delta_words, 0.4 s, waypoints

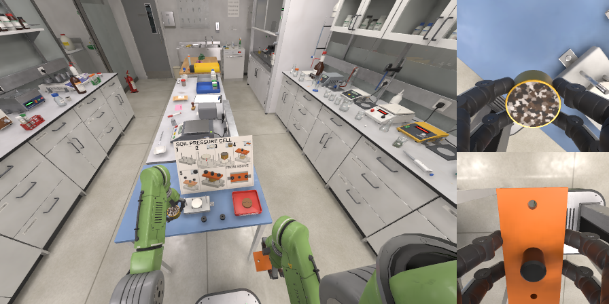R 165 687 146, 0 100 0, 13 0 -99, 53, tips 19 -34 146, 18 35 146, -18 35 146, -18 -34 146. L -250 673 325, 0 100 1, 61 -1 79, 37, tips 19 26 146, 18 -26 146, -18 -25 146, -18 25 146. Base. Camera 762, 0 68 73, 100 0 0

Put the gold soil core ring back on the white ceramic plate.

R right 1 tipaway 0 close 15t500531490i499455481m499454480r499545480 L right 83 up 7 away 60 tipnear 1 cw 1 close 15t499478492i500533486m501531487r500469487 B500500500
